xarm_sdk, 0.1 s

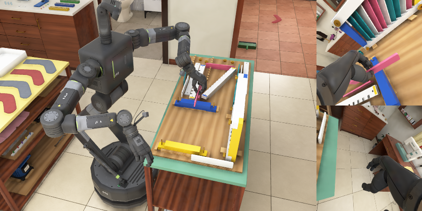R 455 -390 140, 1 1 -100, 93 -37 0, 50, tips 15 14 124, 24 79 126, 6 80 126, -10 40 66, -21 39 59. L 477 205 143, -1 0 -100, -98 -21 1, 2, tips 15 -37 124, 24 -54 125, 6 -54 125, -10 -42 56, -22 -42 51. Base. Camera 963 -1125 1171, -39 68 -63, 88 48 -3
right.set_servo_cartesian([455.0, -389.8, 140.0, 179.8, -0.4, 68.0])
right.set_gripper_position(446)
right.move_thumb(15.1, 14.3, 124.5)
right.move_index(24.1, 79.3, 125.9)
right.move_middle(6.5, 80.0, 125.8)
right.move_ring(-10.1, 40.2, 66.0)
right.move_little(-21.1, 39.4, 59.3)
left.set_servo_cartesian([477.3, 205.0, 142.7, 179.6, 0.0, -77.9])
left.set_gripper_position(18)
left.move_thumb(15.2, -37.0, 123.6)
left.move_index(23.9, -53.8, 125.5)
left.move_middle(6.3, -54.2, 124.9)
left.move_ring(-9.7, -42.1, 56.3)
left.move_little(-21.9, -41.6, 51.4)
base.move(0.0, 0.0, 0.0)

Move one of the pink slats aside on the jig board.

right.set_servo_cartesian([455.1, -389.8, 139.9, 179.9, -0.4, 68.0])
right.set_gripper_position(444)
right.move_thumb(14.9, 14.1, 124.5)
right.move_index(24.2, 79.2, 125.9)
right.move_middle(6.4, 80.2, 125.8)
right.move_ring(-10.2, 40.2, 65.8)
right.move_little(-20.8, 39.4, 59.3)
left.set_servo_cartesian([517.4, 248.5, 138.8, 179.8, -0.1, -77.8])
left.set_gripper_position(0)
left.move_thumb(17.1, -50.5, 119.0)
left.move_index(22.0, -45.9, 122.5)
left.move_middle(6.1, -47.4, 122.2)
left.move_ring(-9.8, -42.2, 56.0)
left.move_little(-21.3, -40.8, 52.2)
